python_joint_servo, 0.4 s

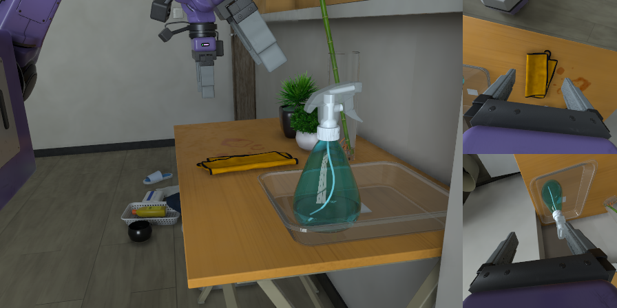R joints 125 18 87 96 57 108 -134, 510 2 308, 53 -3 -85, 7 100 0, 94. L joints 151 -11 -41 100 52 -79 -23, 458 427 203, -1 0 -100, -2 100 0, 94. Torso joints 601. Camera 373 -576 353, 13 94 -30, 99 -15 -4
right.servo_j([2.180, 0.323, 1.511, 1.670, 1.003, 1.891, -2.341])
right.gripper.move(0.094)
left.servo_j([2.631, -0.199, -0.711, 1.743, 0.900, -1.377, -0.400])
left.gripper.move(0.094)
torso.move(0.601)

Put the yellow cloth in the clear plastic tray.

right.servo_j([2.180, 0.322, 1.510, 1.668, 1.003, 1.891, -2.342])
left.servo_j([2.341, -0.096, -0.653, 1.480, 0.946, -1.281, -0.326])
